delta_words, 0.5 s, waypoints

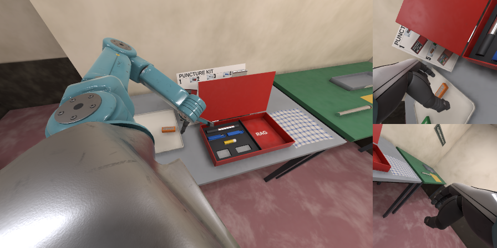R 539 406 -28, 27 94 21, 73 -34 59, 37, tips 15 21 124, 21 73 125, 4 73 125. L -19 453 395, -26 96 0, 0 0 -100, 52, tips 15 -1 124, 15 -92 126, 7 -43 74. Base. Head 57 49. Camera 581, 0 75 66, 100 0 0

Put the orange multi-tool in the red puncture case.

R right 0 tipaway 0 open 1t500500500i500500500m500500500 L left 80 down 42 away 53 ccw 4 tipright 1 open 1t500501500i500500500m500500500 B500500500 E499500
